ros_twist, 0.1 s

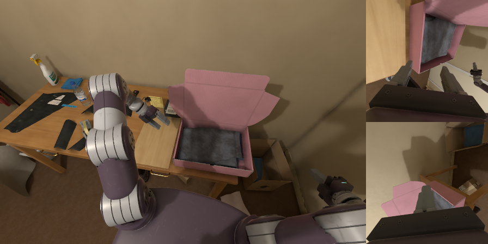R 364 -453 255, 85 17 -49, -48 -9 -87, 0. L 463 248 227, 2 -68 -73, 1 -73 68, 72. Base. Head 14 52. Camera 14 18 870, 60 16 -78, 25 -97 0

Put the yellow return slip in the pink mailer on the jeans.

right_twist: {linear: {x: 0.001, y: -0.004, z: -0.002}, angular: {x: 0.00, y: 0.00, z: 0.00}}
right_gripper: {position: 0.000}
left_twist: {linear: {x: 0.001, y: -0.004, z: 0.001}, angular: {x: 0.00, y: 0.00, z: 0.00}}
left_gripper: {position: 0.072}
cmd_vel: {linear: {x: 0.102, y: 0.272}, angular: {z: -0.23}}
head: {pan: 0.00, tilt: 0.00}
